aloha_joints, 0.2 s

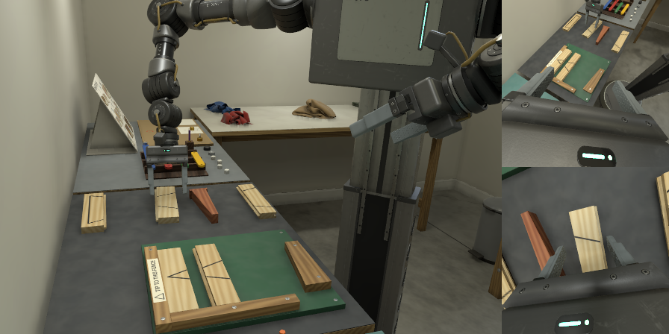R joints 44 88 -101 111 -15 -8 -122, 300 -493 922, 29 25 -92, 66 -75 0, 76. L joints 75 41 -72 106 -57 25 -138, 479 80 1206, -18 -80 -58, -90 37 -22, 110. Torso joints 924. Base. Camera 1166 205 1361, -84 -43 -32, -47 88 4
[1.311, 0.716, -1.250, 1.850, -0.988, 0.436, -2.400, 1.00, 0.768, 1.535, -1.766, 1.939, -0.256, -0.133, -2.137, 0.69, 0.924, 0.000, 0.000, 0.000]

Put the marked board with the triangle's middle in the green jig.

[1.311, 0.716, -1.251, 1.847, -0.988, 0.438, -2.403, 1.00, 0.717, 1.568, -1.799, 1.888, -0.158, -0.050, -2.184, 0.69, 0.924, 0.000, 0.000, 0.000]
